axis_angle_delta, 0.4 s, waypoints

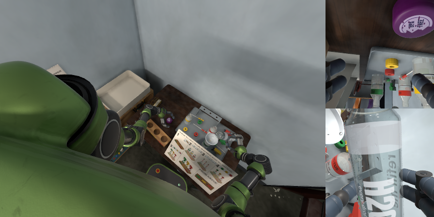R 559 -243 209, 75 59 -30, 47 -16 87, 48, tips 0 -33 145, 12 32 146, -12 32 146. L 510 199 83, -3 -75 -66, 100 -6 3, 82, tips 0 50 145, 12 -50 146, -12 -49 146. Base. Camera 92 35 1043, 45 26 -86, 50 -87 0

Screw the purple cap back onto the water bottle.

right position: 2.5 3.7 7.6; rotation: 0.95 -0.29 -0.07 36.3; gripper: 3.4; thumb: 0.0 3.0 -1.0; index: 0.0 -2.2 -0.6; middle: 0.0 -2.3 -0.6
left position: 2.8 2.2 0.0; rotation: 0.86 -0.23 -0.45 41.5; gripper: 7.3; thumb: 0.0 -0.3 0.0; index: 0.0 0.4 0.0; middle: 0.0 0.3 0.0
